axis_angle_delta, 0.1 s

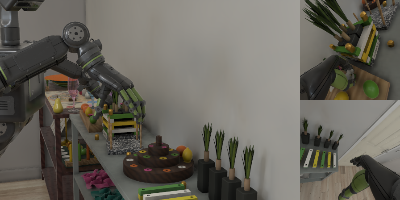R 431 -452 319, 0 0 -100, 98 -22 0, 96, tips 15 -12 123, 21 106 124, 4 106 125, -13 107 122, -28 104 102. L 279 601 64, 5 11 -99, -95 32 -1, 17, tips 15 -28 124, 24 -60 125, 6 -61 126, -10 -40 65, -21 -39 59. Base. Camera 532 -1556 580, -2 98 -19, 100 2 1

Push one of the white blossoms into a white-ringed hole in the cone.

right position: 0.0 0.0 0.0
left position: 0.1 0.0 0.9; gripper: 0.0; thumb: 0.1 -1.2 -0.3; index: -0.1 0.4 -0.1; middle: 0.0 0.6 -0.2; ring: 0.0 0.0 -0.3; little: 0.1 0.0 -0.3
base: 0.0 0.0 0.0
